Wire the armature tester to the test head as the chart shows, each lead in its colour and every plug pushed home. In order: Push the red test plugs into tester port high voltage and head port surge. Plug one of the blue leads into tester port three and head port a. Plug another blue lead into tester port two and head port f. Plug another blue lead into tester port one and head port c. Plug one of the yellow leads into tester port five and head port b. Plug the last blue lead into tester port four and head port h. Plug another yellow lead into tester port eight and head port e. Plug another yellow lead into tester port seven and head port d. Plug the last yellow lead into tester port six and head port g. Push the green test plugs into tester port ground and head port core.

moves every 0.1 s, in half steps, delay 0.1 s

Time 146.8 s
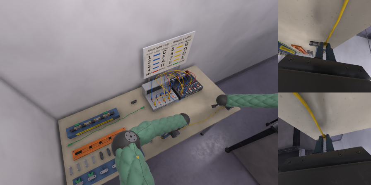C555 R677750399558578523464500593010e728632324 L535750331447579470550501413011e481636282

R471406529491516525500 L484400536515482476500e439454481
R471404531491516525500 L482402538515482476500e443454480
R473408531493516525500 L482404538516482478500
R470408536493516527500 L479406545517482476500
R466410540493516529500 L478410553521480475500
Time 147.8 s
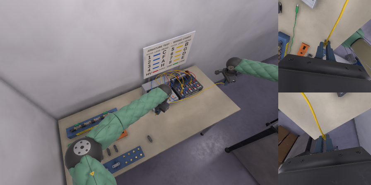C555 R657710423515599500494500600010e727623327 L523709362493599492576500435011e452619269

R434472578499518530500e433530548 L461480601526480481500e511520507
R431482580501518530500e425532551 L461484603528480483500e517526510
R431486580503518528500 L461490603528482483500e526534515
R430488578505516528500 L461492601528482485500e532538518
R429488581505516528500 L462492605528480485500e541540524
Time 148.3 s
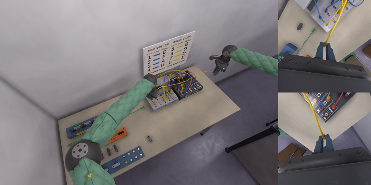C555 R639706445488599500510501600010e713629337 L513706390509599515586499449011e453623269

R431490580505518528500 L465492601529480487500e545538525
R430492578505518528500 L470496594531480488500e547540527
R431494570507518529500 L492506569533480488500e536542518
R430498554510520531500 L516516538533480488500
R438510519512520531500 L546530495531482490500
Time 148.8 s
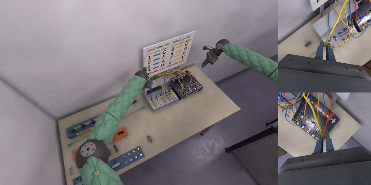C555 R621706465464593509526501597010e697636344 L509707411515590541594500466011e456630270

R446520484512520531500 L568536464529482493500
R458532448511518529500 L578540445527484493500
R467540425511518527500 L582542440525486493500
R470546413511516527500 L578548441523486493500
R472546413511514525500e544522463 L571554448522486496500
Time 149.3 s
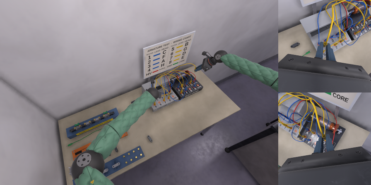C555 R610714453445580525541500591010e710643335 L527717399513576563598500480011e451643261

R475554418508512521500 L548572464516490496500
R482562430508512517500 L528584485510494499500e542576495
R490576447505508511500 L512584501e547556509
R500584464 L507572511502500500500e550542516
R505574477 L502546520e545524521
